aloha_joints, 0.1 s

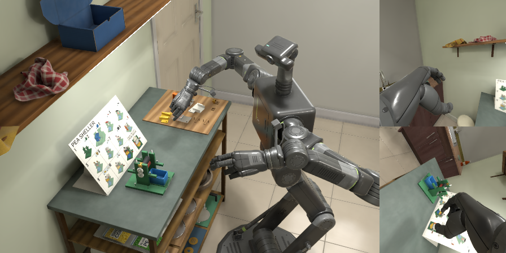R joints 29 82 -26 132 -108 53 159, 397 -291 219, 43 -22 -87, 47 88 1, 19, tips 15 23 124, 15 71 126, 7 43 74, -10 40 66, -22 39 60. L joints 85 118 -49 123 -70 41 -141, 333 419 509, 61 -45 -65, -80 -35 -50, 61, tips 15 -8 124, 24 -85 125, 6 -85 125, -10 -40 66, -21 -39 59. Torso joints 368. Base. Camera 557 1368 1382, -11 -80 -59, -99 16 -3
[1.477, 2.060, -0.852, 2.142, -1.223, 0.718, -2.454, 0.64, 0.015, -0.008, 0.124, 0.024, -0.085, 0.125, 0.006, -0.085, 0.125, -0.010, -0.040, 0.066, -0.021, -0.039, 0.059, 0.502, 1.430, -0.448, 2.310, -1.886, 0.930, 2.766, 0.20, 0.015, 0.023, 0.124, 0.015, 0.071, 0.126, 0.007, 0.043, 0.074, -0.010, 0.040, 0.066, -0.022, 0.039, 0.060, 0.368, 0.000, 0.000, 0.000]

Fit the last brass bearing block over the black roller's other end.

[1.474, 2.058, -0.849, 2.141, -1.226, 0.720, -2.451, 0.64, 0.015, -0.008, 0.124, 0.024, -0.085, 0.125, 0.006, -0.085, 0.125, -0.010, -0.040, 0.066, -0.021, -0.039, 0.060, 0.499, 1.792, -0.634, 2.337, -1.708, 0.560, 2.654, 0.20, 0.015, 0.023, 0.124, 0.014, 0.071, 0.125, 0.006, 0.043, 0.073, -0.010, 0.040, 0.066, -0.021, 0.039, 0.059, 0.367, 0.000, 0.000, 0.000]
